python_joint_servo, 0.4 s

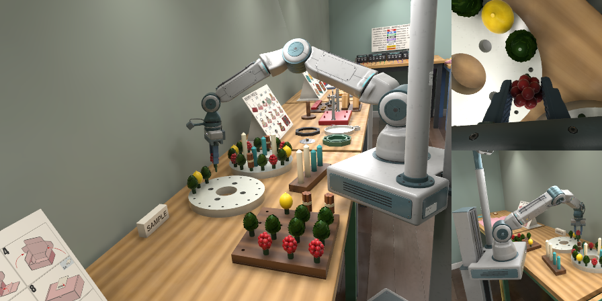R joints -15 59 41 71 -37 59 -17, 576 400 120, 2 8 -100, 97 -25 0, 34. Torso joints 612. Base. Camera -549 968 559, 83 -46 -31, -52 -85 -12
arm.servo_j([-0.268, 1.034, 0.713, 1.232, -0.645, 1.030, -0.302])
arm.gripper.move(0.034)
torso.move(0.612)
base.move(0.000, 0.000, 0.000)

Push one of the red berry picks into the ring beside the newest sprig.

arm.servo_j([-0.269, 1.053, 0.703, 1.218, -0.653, 1.021, -0.312])
arm.gripper.move(0.000)
